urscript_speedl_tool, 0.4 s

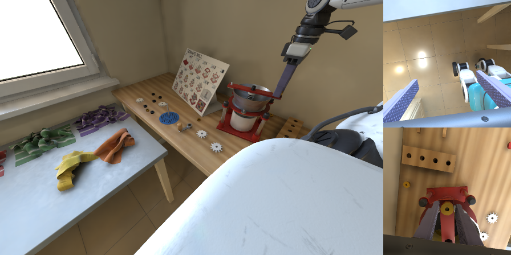R 344 241 467, 0 100 0, -67 0 -74, 35. L -323 161 -146, 0 100 0, 70 0 72, 128. Base. Head -46 43. Camera 469, 0 68 73, 100 0 0

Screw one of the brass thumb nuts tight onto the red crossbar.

speedl(in_tool([0.000, 0.001, 0.000, 0.00, 0.00, -1.44]), a=5) # right
rq_move(185) # right
speedl(in_tool([0.000, 0.000, 0.000, 0.00, 0.00, 0.00]), a=5) # left
rq_move(0) # left
set_base([0.000, 0.000, 0.000])
set_head([0.00, 0.00])
